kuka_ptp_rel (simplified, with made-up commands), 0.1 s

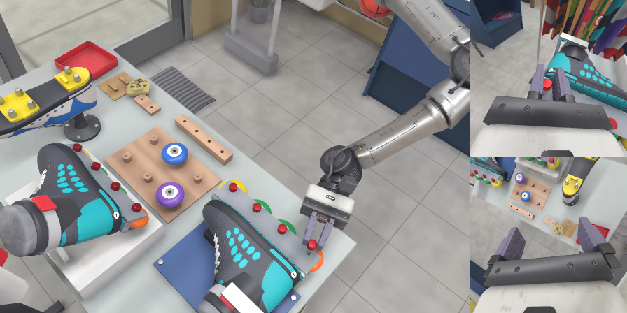R joints 68 50 -38 127 -104 88 33, 485 -192 391, 54 43 -72, 56 -82 -7, 94. L joints 81 72 -115 96 -22 -48 -57, 596 540 143, 92 33 -21, 33 -94 0, 18. Torso joints 381. Camera 988 645 865, -47 -39 -79, -69 72 6

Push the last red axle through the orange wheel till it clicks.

L: PTP_REL {A1 -0.35, A2 -0.29, A3 0.01, A4 -0.21, A5 -0.24, A6 -0.21, A7 0.36}
L: GRIP(0.1)
